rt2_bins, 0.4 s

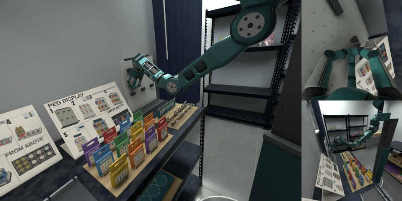R 689 256 208, 43 26 -86, -81 53 -25, 1, tips 0 -8 150, 7 4 150, -8 5 149. Base. Camera -236 462 462, 88 -31 -37, -37 -92 -11

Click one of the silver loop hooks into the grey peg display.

0 128 128 119 128 128 127 237 128 125 129 131 130 130 126 129 130 128 128 128
